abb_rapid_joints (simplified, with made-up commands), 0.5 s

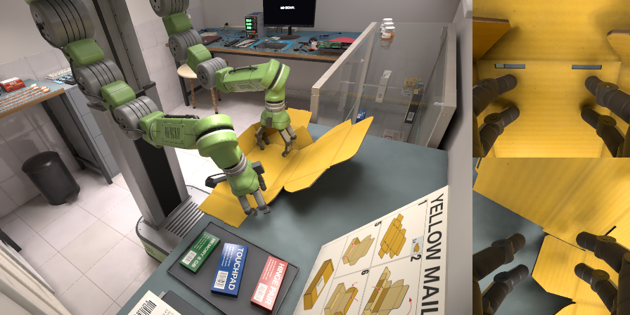R joints 7 25 26 54 60 -120 -88, 645 -184 37, 16 32 -93, -60 79 16, 50, tips 19 -33 147, 18 33 147, -18 33 147, -18 -33 146. L joints -14 17 33 56 50 -134 -117, 569 71 18, 1 0 -100, 100 -3 1, 67, tips 19 41 147, 18 -42 146, -18 -42 146, -18 41 146. Torso joints 733. Base. Camera 895 -583 544, -48 63 -61, 83 54 -10
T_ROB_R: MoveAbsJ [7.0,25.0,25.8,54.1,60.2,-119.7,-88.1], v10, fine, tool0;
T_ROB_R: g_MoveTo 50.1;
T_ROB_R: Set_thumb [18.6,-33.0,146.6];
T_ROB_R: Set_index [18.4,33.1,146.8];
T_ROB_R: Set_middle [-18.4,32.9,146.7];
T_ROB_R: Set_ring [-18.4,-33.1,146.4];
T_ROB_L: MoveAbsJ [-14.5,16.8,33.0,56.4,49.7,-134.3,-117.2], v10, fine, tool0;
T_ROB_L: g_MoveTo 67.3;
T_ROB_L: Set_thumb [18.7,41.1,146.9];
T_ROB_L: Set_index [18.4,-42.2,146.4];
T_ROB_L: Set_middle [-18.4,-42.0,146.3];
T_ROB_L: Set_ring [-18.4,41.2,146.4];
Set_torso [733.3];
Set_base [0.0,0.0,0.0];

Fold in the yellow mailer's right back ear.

T_ROB_R: MoveAbsJ [-2.3,12.4,37.1,65.5,60.3,-130.8,-57.6], v200, fine, tool0;
T_ROB_R: g_MoveTo 49.8;
T_ROB_R: Set_thumb [18.6,-33.2,146.7];
T_ROB_R: Set_index [18.4,32.7,146.9];
T_ROB_R: Set_middle [-18.4,33.0,146.9];
T_ROB_R: Set_ring [-18.4,-33.0,146.5];
T_ROB_L: MoveAbsJ [-14.7,15.2,32.2,57.6,46.1,-129.6,-119.6], v20, fine, tool0;
T_ROB_L: g_MoveTo 51.4;
T_ROB_L: Set_thumb [18.7,41.3,146.9];
T_ROB_L: Set_index [18.4,-32.4,147.4];
T_ROB_L: Set_middle [-18.4,-33.5,147.6];
T_ROB_L: Set_ring [-18.4,41.3,146.4];
Set_torso [731.7];
Set_base [0.0,-0.1,0.0];
